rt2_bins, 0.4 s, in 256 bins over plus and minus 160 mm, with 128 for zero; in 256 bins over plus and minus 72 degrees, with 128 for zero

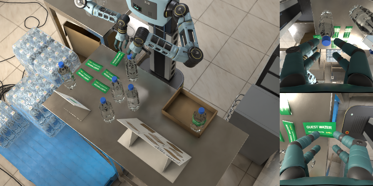R 249 -116 78, 30 1 -95, -95 -5 -30, 28, tips 19 -22 131, 19 22 131, -19 22 131, -19 -23 131. L 366 109 332, -1 -30 -95, 100 -2 -1, 30, tips 19 23 131, 19 -23 131, -19 -23 131, -19 23 131. Base. Camera 1164 836 1840, -35 -31 -88, -59 80 -5

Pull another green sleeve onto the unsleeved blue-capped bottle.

0 115 122 106 131 85 132 208 128 128 127 128 127 127 128 127 127 128 129 127 128 128 128 128 128 128 187 128 128 128 128 128 128 128 128 128 128 128 128 128 128 128
